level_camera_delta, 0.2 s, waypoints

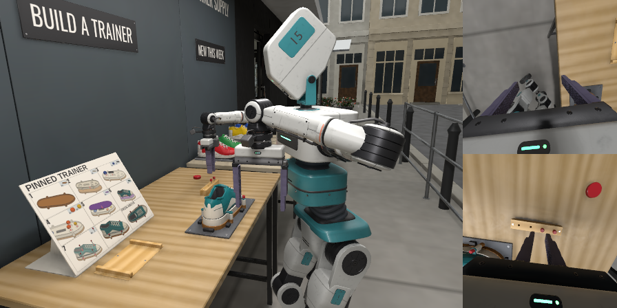R -114 426 1486, 1 100 -1, 31 1 95, 29. L 71 334 807, 0 100 -1, -95 1 30, 115. Base. Camera 526, -1 23 97, 100 3 0

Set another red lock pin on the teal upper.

R496519507501500501500 L500500500 B500500500
